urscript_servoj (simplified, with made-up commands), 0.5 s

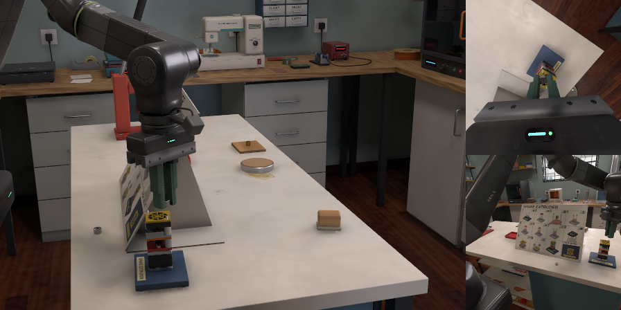R joints 37 52 56 0 72 -166, 532 -435 146, 1 0 -100, -78 -63 0, 14. Torso joints 444. Base. Camera 503 -1413 519, 14 95 -29, 99 -15 -2
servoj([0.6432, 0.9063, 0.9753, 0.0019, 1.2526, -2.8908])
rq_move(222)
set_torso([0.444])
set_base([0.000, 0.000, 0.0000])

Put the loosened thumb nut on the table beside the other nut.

servoj([0.5877, 0.6903, 1.3574, -0.0058, 1.0939, -2.0285])
rq_move(245)
set_base([0.000, 0.000, -0.0001])
